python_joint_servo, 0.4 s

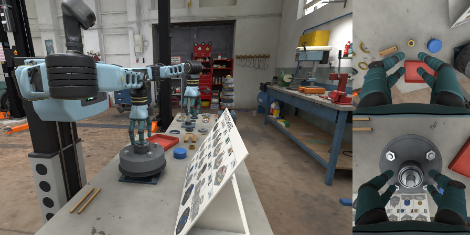R joints 96 37 -96 126 92 -85 0, 342 -76 995, 0 0 -100, 1 100 0, 69, tips 19 -43 131, 19 43 131, -19 43 131, -19 -42 131. L joints 92 41 -85 88 91 -96 115, 523 194 1040, 0 0 -100, -37 -93 0, 25, tips 19 21 131, 19 -21 132, -19 -21 132, -19 20 131. Torso joints 732. Base. Camera 584 -749 1258, -15 96 -25, 99 15 -1
right.servo_j([1.676, 0.647, -1.680, 2.206, 1.609, -1.484, -0.008])
right.gripper.move(0.069)
right.move_thumb(0.019, -0.043, 0.131)
right.move_index(0.019, 0.043, 0.131)
right.move_middle(-0.019, 0.043, 0.131)
right.move_ring(-0.019, -0.042, 0.131)
left.servo_j([1.603, 0.722, -1.488, 1.544, 1.591, -1.675, 2.011])
left.gripper.move(0.025)
left.move_thumb(0.019, 0.021, 0.131)
left.move_index(0.019, -0.021, 0.132)
left.move_middle(-0.019, -0.021, 0.132)
left.move_ring(-0.019, 0.020, 0.131)
torso.move(0.732)
base.move(0.000, 0.000, 0.000)

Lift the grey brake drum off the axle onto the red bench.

right.servo_j([1.643, 0.645, -1.756, 2.205, 1.529, -1.421, -0.003])
right.gripper.move(0.056)
right.move_thumb(0.019, -0.034, 0.131)
right.move_index(0.019, 0.035, 0.131)
right.move_middle(-0.019, 0.036, 0.131)
right.move_ring(-0.019, -0.035, 0.131)
left.servo_j([1.605, 0.722, -1.487, 1.544, 1.592, -1.677, 2.011])
left.move_thumb(0.019, 0.021, 0.132)
left.move_index(0.019, -0.020, 0.132)
left.move_middle(-0.019, -0.020, 0.131)
